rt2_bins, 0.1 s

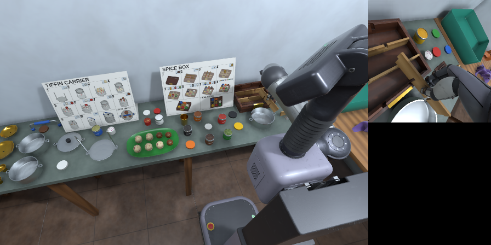R 540 -291 97, -6 33 -94, 15 -93 -34, 1, tips 13 32 104, 19 47 105, 5 46 106, -8 35 47. Base. Camera -171 339 916, 61 -11 -78, -20 -98 -2

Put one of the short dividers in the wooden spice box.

0 130 130 128 129 129 124 255 128 128 128 128 128 128 128 128 128 128 128 128 128 128 128
